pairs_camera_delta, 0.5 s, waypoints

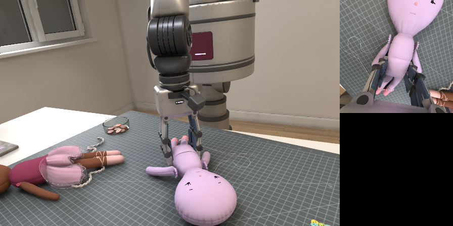R 27 89 572, 10 93 36, -97 17 -18, 49. Camera 339, -11 -93 -36

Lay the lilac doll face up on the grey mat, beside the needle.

position x=+31 y=-89 z=-2 rotation rx=+0.2 ry=+0.3 rz=-0.3 grip=-3
